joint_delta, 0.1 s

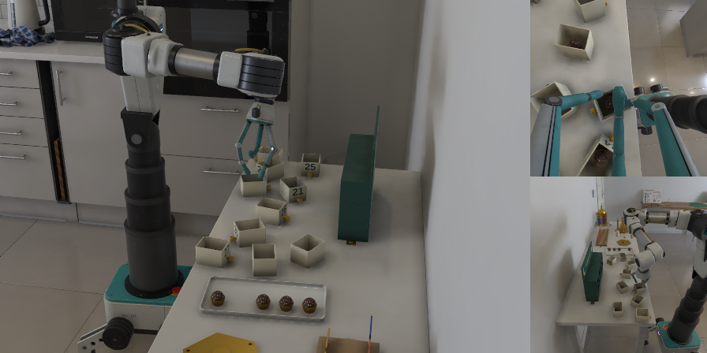R joints 91 25 -107 131 94 -96 -36, 339 -90 63, -16 -38 -91, -80 59 -10, 45, tips 0 -42 200, 3 2 198, 37 -21 137. Torso joints 356. Base. Camera 553 -1852 879, -9 90 -42, 100 10 0

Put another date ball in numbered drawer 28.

R530584497549502487460499t500500500i500500500m500500500 B500500500
